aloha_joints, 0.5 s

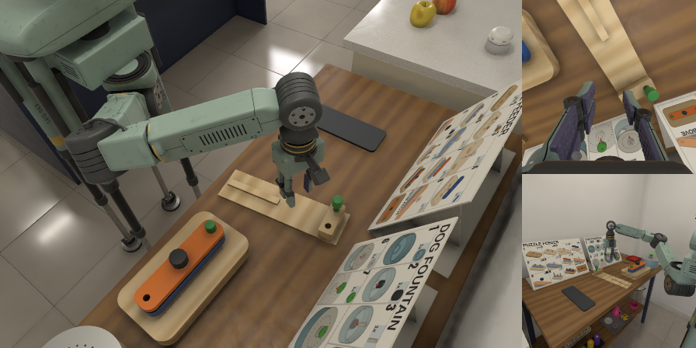R joints 51 116 -78 89 -64 101 68, 730 -13 1005, -1 0 -100, 41 91 0, 38. Torso joints 587. Base. Camera 993 -408 1689, -41 45 -80, 80 59 -8
[0.896, 2.016, -1.364, 1.559, -1.116, 1.768, 1.182, 0.32, 0.587, 0.000, 0.000, 0.000]

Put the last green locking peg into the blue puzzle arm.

[0.638, 1.986, -1.486, 1.352, -1.182, 1.733, 1.191, 0.32, 0.587, 0.000, 0.000, 0.000]
